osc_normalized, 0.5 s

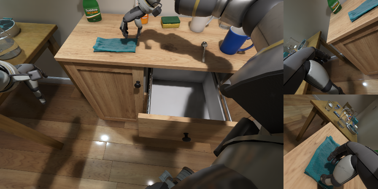R 730 -337 865, 3 3 -100, 68 73 4, 34, tips 13 16 104, 18 63 105, 3 63 105, -11 63 102, -23 65 92. L 677 40 870, 4 -1 -100, -95 31 -4, 81, tips 13 10 103, 18 -89 104, 3 -89 105, -11 -90 102, -24 -88 86. Camera 305 -45 1185, 43 -35 -83, -63 -77 0

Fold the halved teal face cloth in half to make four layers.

[-0.068, 0.031, -0.186, 0.000, 0.000, 0.001, 0.15, 0.000, 0.000, 0.000, 0.000, 0.000, 0.000, 0.000, 0.000, 0.000, 0.000, 0.000, 0.000, 0.000, 0.000, 0.000, 0.000, 0.002, 0.000, 0.000, 0.000, 0.001, -1.00, 0.000, 0.000, 0.000, 0.000, 0.000, 0.000, 0.000, 0.000, 0.000, 0.000, 0.000, 0.000, 0.000, 0.000, 0.000]
